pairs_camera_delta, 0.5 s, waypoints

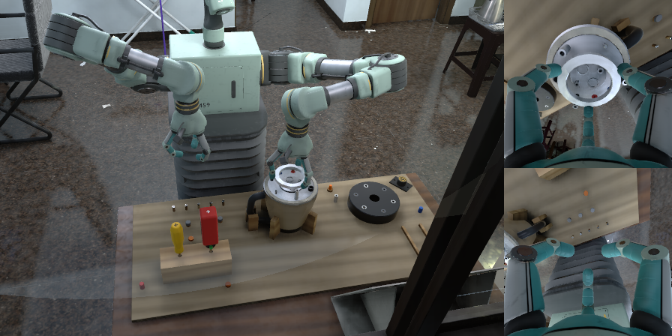R -169 -38 1224, -3 76 65, -76 -44 48, 44, tips 0 -30 133, 26 15 132, -26 15 133. L 116 17 1274, -2 76 65, -99 5 -9, 91, tips 0 56 147, 46 -25 147, -46 -25 147. Base. Camera 1046, 3 -76 -65

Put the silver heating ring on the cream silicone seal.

R: position x=+0 y=+0 z=+0 grip=-1 thumb thumb_x=+0 thumb_y=+0 thumb_z=+1 index index_x=+0 index_y=+0 index_z=+0 middle middle_x=+0 middle_y=+0 middle_z=+0 | L: position x=+1 y=+15 z=+13 rotation rx=+0.0 ry=+0.0 rz=+0.0 grip=-14 thumb thumb_x=+0 thumb_y=-8 thumb_z=+0 index index_x=-15 index_y=+7 index_z=-1 middle middle_x=+16 middle_y=+7 middle_z=-1
